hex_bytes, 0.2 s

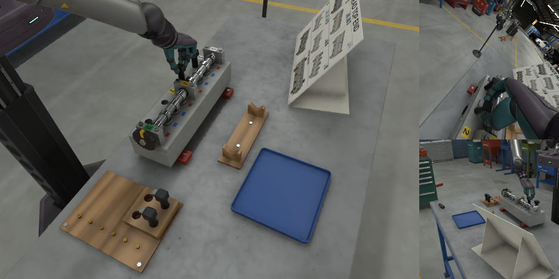R -117 550 759, 1 100 1, 45 -1 89, 20, tips 15 28 124, 23 63 124, 7 63 124, -10 43 56, -22 42 51. Base. Camera 1568, -4 76 65, 100 5 0

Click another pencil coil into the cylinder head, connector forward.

7FA8067E2800800800F1C800800800800800800800800800800800800800800800800800800
